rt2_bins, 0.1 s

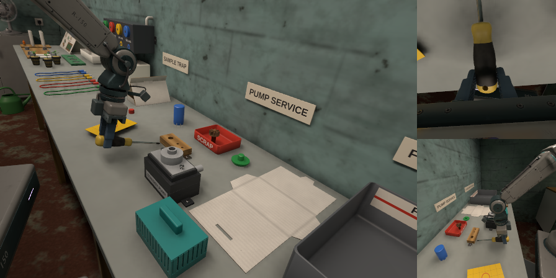R 366 161 62, -23 -8 -97, 31 -95 0, 33. Base. Camera 403 -480 400, 35 82 -46, 93 -35 10

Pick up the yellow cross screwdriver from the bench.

0 132 129 128 127 130 128 185 128 128 128
